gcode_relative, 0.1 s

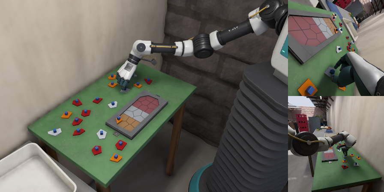R 557 -486 890, 17 -18 -97, 74 67 0, 10, tips 15 29 124, 15 65 125, 7 43 74, -10 41 66, -22 39 59. Base. Camera 902 539 1726, -31 -70 -64, -92 38 3

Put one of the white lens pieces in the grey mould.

G91 G1 X0.0 Y-0.2 Z-0.8 A0.0 B0.0 C0.0 S5.8
